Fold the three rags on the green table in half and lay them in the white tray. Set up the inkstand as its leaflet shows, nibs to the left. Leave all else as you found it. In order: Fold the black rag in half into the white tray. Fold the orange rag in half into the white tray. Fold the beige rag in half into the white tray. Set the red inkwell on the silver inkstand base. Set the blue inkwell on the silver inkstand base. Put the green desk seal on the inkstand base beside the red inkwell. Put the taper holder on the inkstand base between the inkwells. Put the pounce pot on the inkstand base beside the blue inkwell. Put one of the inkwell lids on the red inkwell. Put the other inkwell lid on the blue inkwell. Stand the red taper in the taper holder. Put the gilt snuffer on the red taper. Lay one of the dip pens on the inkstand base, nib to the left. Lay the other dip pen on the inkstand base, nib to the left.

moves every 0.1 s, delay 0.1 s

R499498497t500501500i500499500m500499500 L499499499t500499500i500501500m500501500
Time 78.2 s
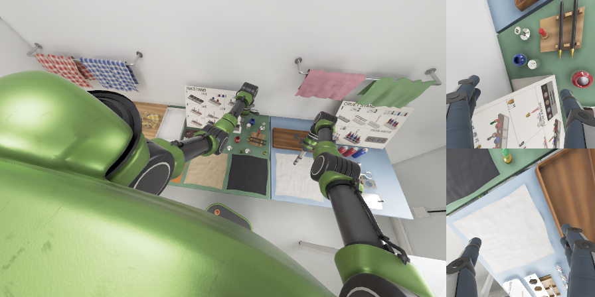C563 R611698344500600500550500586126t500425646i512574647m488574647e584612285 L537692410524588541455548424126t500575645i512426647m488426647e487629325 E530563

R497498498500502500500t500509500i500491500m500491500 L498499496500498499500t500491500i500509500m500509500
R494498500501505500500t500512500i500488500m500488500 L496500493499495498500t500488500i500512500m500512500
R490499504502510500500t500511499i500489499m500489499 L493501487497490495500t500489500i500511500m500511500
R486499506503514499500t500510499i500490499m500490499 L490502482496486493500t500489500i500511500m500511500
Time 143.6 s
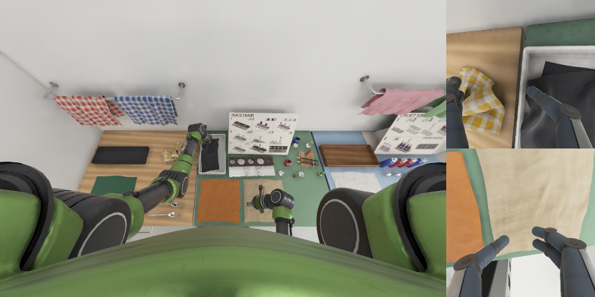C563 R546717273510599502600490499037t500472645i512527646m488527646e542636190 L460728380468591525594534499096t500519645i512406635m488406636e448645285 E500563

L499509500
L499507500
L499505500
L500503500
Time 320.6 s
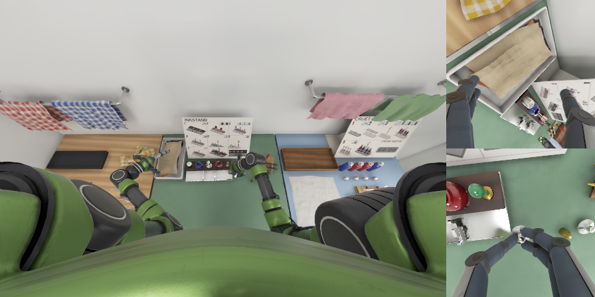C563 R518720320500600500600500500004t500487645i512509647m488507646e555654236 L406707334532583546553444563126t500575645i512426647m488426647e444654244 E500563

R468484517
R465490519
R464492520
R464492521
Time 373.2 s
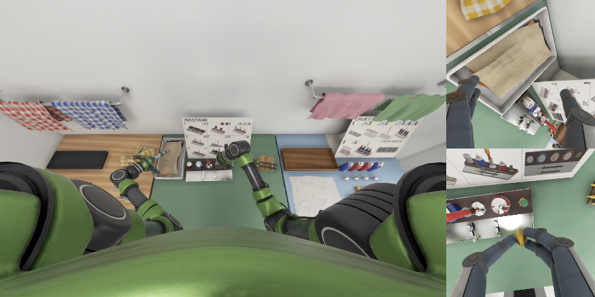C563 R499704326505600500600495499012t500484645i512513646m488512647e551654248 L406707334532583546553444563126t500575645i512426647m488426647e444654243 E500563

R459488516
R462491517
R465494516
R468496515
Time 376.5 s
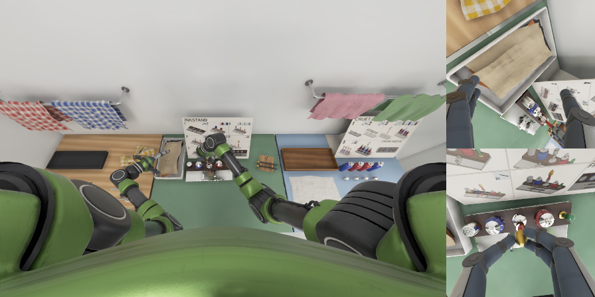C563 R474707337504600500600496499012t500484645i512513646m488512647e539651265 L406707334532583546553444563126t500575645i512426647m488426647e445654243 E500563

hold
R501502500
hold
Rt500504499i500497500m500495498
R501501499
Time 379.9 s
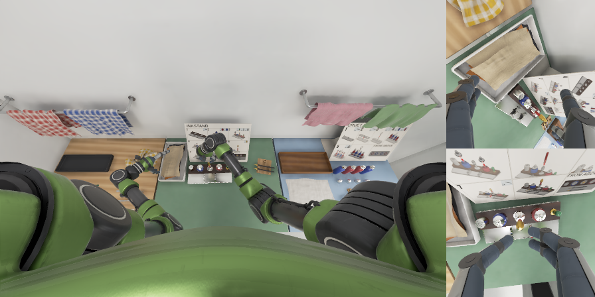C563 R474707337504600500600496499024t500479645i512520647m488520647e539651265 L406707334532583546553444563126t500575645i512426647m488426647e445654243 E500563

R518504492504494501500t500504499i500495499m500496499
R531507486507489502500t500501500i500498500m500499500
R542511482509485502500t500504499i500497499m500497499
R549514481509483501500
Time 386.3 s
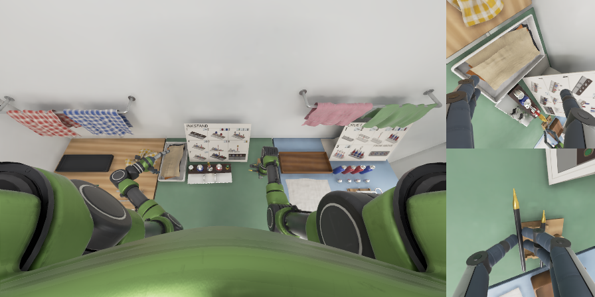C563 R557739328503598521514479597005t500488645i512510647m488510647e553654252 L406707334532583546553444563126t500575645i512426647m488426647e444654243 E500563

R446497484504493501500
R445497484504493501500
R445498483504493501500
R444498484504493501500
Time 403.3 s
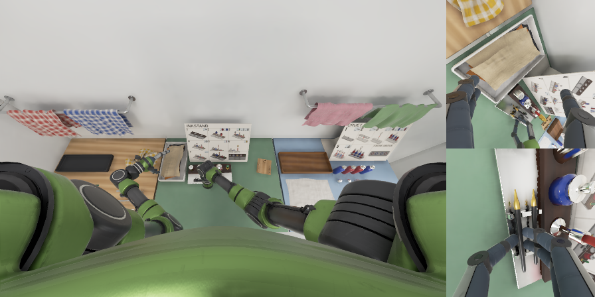C563 R475744316499595532498468595005t500489646i512511647m488511647e534651261 L406707334532583546553444563126t500575645i512426647m488426647e445654243 E500563

R501503499
R500503500
R500502500
hold
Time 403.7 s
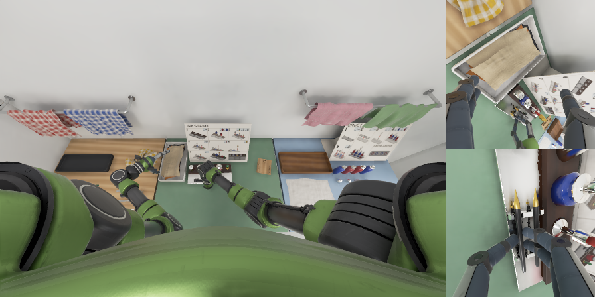C563 R475745316499595532498468595005t500489646i512511647m488511647e534650262 L406707334532583546553444563126t500575645i512426647m488426647e445654243 E500563

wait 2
Rt500503498i500497499m500497498
Rt500501500i500499500m500499500
Rt500499500i500501500m500501500
Rt500498500i500502500m500502500
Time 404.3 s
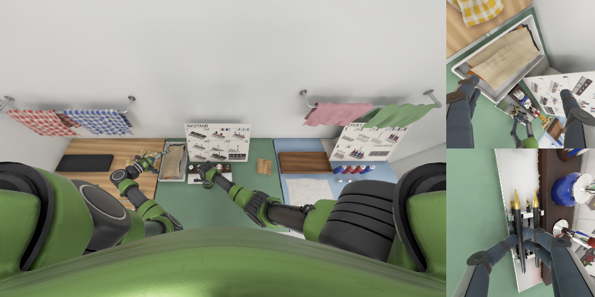C563 R475746316499595532498468595006t500488646i512511647m488511647e533650262 L406707334532583546553444563126t500575645i512426647m488426647e445654243 E500563

Rt500497500i500504500m500503500
Rt500497500i500504500m500504500
Rt500497500
Ri500501500
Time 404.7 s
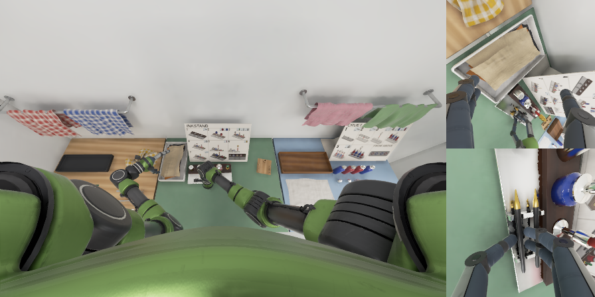C563 R475746316499595532498468595012t500485646i512514647m488514647e534650262 L406707334532583546553444563126t500575645i512426647m488426647e445654243 E500563

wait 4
R501497498
R501493496
R501487494
R501483494
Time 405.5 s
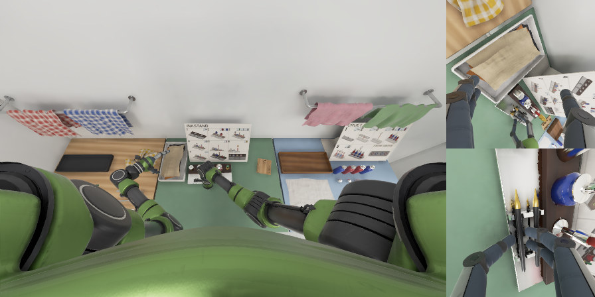C563 R475745315499595532498468595015t500483646i512516647m488516647e534651261 L406707334532583546553444563126t500575645i512426647m488426647e445654243 E500563

R502481493
R502482492501501500500
R502487494
hold
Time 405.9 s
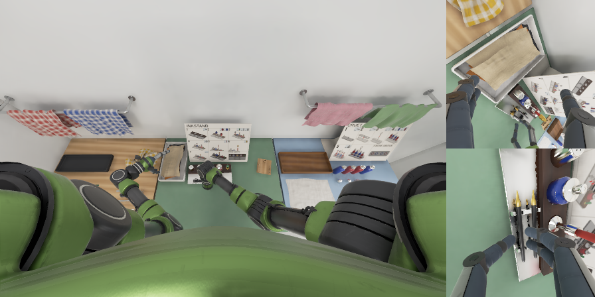C563 R475739313499595533498467595015t500483646i512516647m488516647e537652258 L406707334532583546553444563126t500575645i512426647m488426647e445654243 E500563

hold
hold
R509493491501504501500t500496500i500504500m500503500
R518487483502508503500t500488500i500512500m500512500
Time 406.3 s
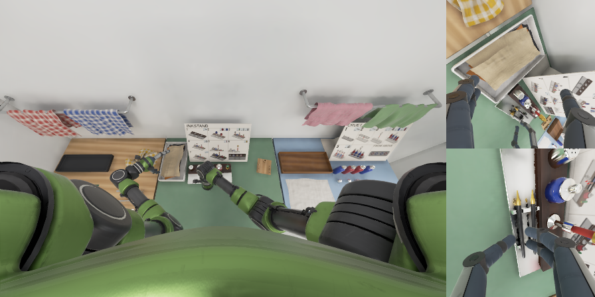C563 R476737313499594533499467594015t500483646i512516647m488516647e538652257 L406707334532583546553444563126t500575645i512426647m488426647e445654243 E500563

R526482475503511504500t500481500i500520500m500520500
R529481474504512505500t500476500i500525500m500525500
R531482475503513505500t500474499i500527499m500527499
R534485477503514505500t500473499i500527499m500527499
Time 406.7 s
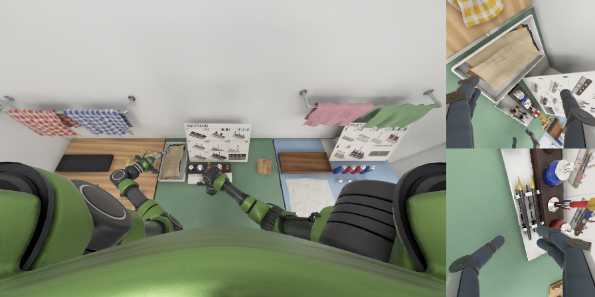C563 R484732305499593536512464592060t500461646i512538647m488538647e549654248 L406707334532583546553444563126t500575645i512426647m488426647e445654244 E500563

R538487480502515506500t500473500i500527500m500523500
R541489481502515507500t500480500i500519500m500519500
R543490482502516507500t500489500i500513499m500512500
R544490481502516507500t500493499i500507499m500509499
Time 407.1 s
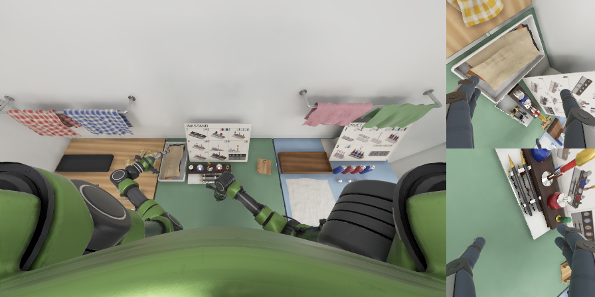C563 R496727299499592539531463588121t500430646i512569647m488567647e562653236 L406707334532583546553444563126t500575645i512426647m488426647e444654244 E500563

R544490481502516507500
R544490481502516507500t500498500m500503500
R544490482502516506500
R542490482502515506500
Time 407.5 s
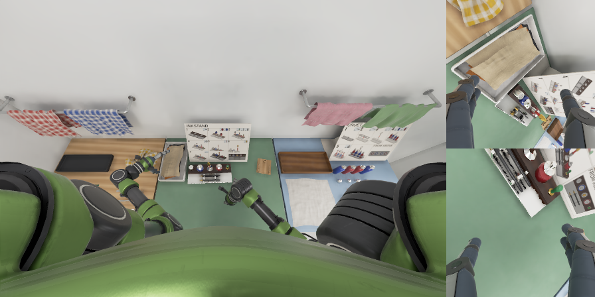C563 R511724293499591540550465579126t500425645i512574646m488574646e573649221 L406707334532583546553444563126t500575645i512426647m488426647e444654244 E500563

R536492485502513505500
R528494488502510504500
R517496493501506502500
R508498496500503501500
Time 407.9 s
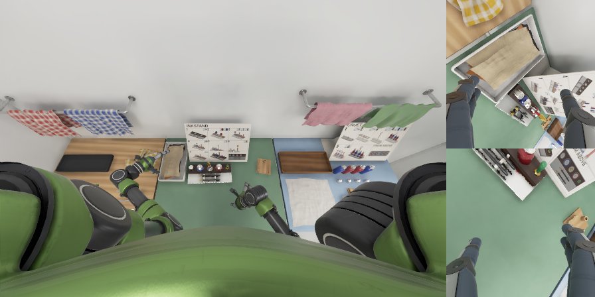C563 R523721288500591542563467570126t500425646i512574646m488574647e576643206 L406707335532583546553444563126t500575645i512426647m488426647e444654244 E500563

hold
R500500500
R500500500
hold
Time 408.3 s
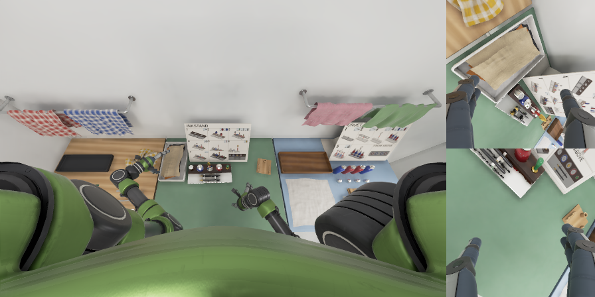C563 R524721287500591542565468569126t500425646i512574646m488574647e575641203 L406707334532583546553444563126t500575645i512426647m488426647e444654244 E500563

hold
L500499491
L500500483
L500500470
L500500461
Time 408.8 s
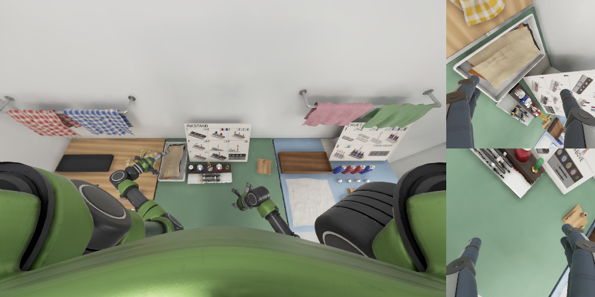C563 R524721287500591542564468569126t500425646i512574646m488574647e575641203 L406707332532583546553444563126t500575645i512426647m488426647e445654243 E500563

L501499455
L501499453
L501500453
L501500453
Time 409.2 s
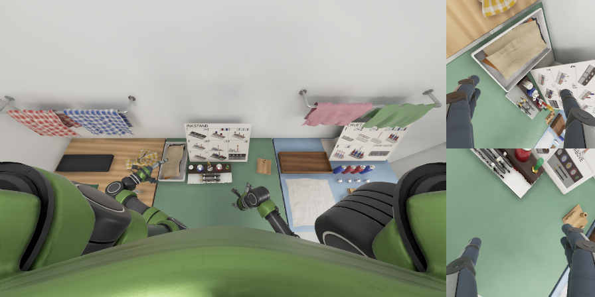C563 R524721288500591542564468569126t500425646i512574646m488574647e575642203 L406707318532582547553444563126t500575645i512426647m488426647e452653240 E500563

L501501453
L500500455
L500500461
L500500470
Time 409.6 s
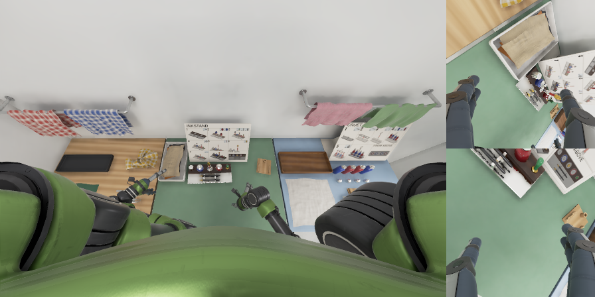C563 R524721288500591542564468569126t500425646i512574646m488574647e575642203 L406707302532582547553444563126t500575645i512426647m488426647e459652240 E500563

L500500482
hold
L500500497
hold
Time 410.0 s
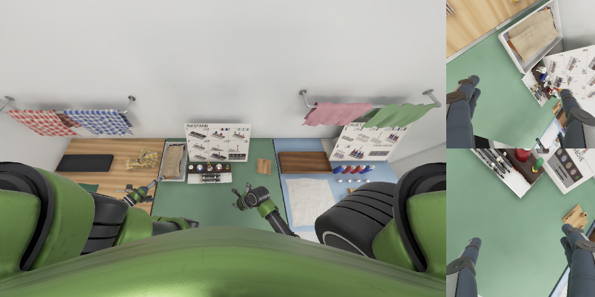C563 R524721288500591542564468569126t500425646i512574646m488574647e575642203 L406707295532582547553444563126t500575645i512426647m488426647e461652242 E500563

hold
L500500500
hold
hold
L499501501
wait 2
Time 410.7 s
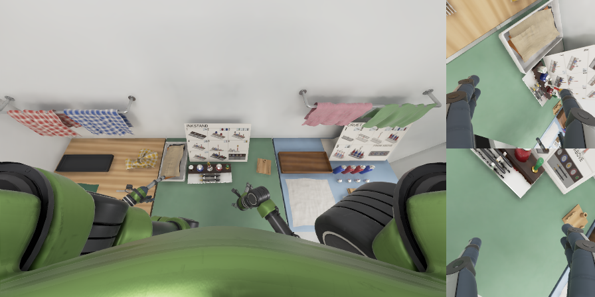C563 R524721288500591542564468569126t500425646i512574646m488574647e575642203 L406707295532583546553444563126t500575645i512426647m488426647e461652242 E500563

hold
hold
hold
hold
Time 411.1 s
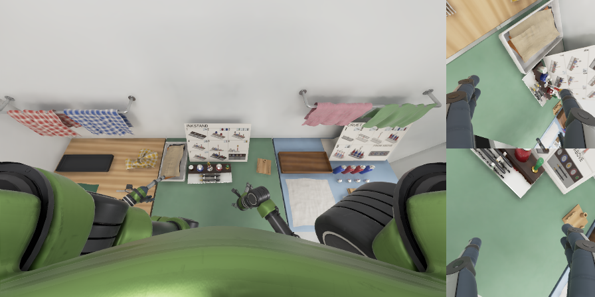C563 R524721288500591542564468569126t500425646i512574646m488574647e575642203 L406707295532583546553444563126t500575645i512426647m488426647e461652242 E500563

hold
hold
hold
hold
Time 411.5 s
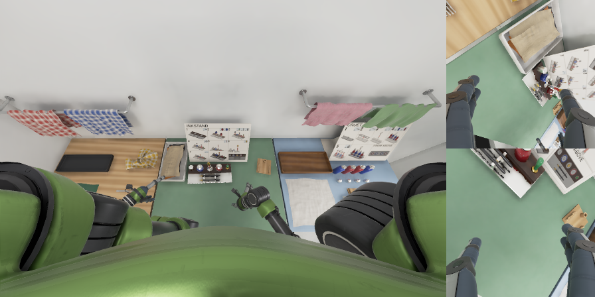C563 R524721288500591542564468569126t500425646i512574646m488574647e575642203 L406707295532583546553444563126t500575645i512426647m488426647e461652242 E500563

done
